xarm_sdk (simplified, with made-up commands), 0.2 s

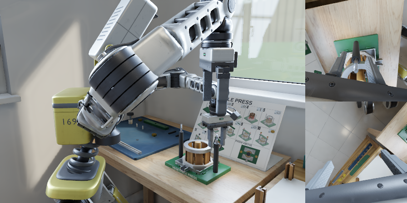R 330 -301 404, 0 0 -100, 0 100 0, 110. L 452 69 147, 0 0 -100, -96 -30 0, 44. Base. Camera 173 -864 535, 3 97 -22, 100 -3 -2
right.set_servo_cartesian([330.2, -300.8, 404.0, 180.0, 0.0, -180.0])
right.set_gripper_position(850)
left.set_servo_cartesian([452.3, 69.3, 147.0, -180.0, -0.2, -72.8])
left.set_gripper_position(339)
base.move(0.0, 0.0, 0.0)

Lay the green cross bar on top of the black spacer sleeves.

left.set_servo_cartesian([450.4, 74.3, 175.0, -180.0, -0.2, -72.8])
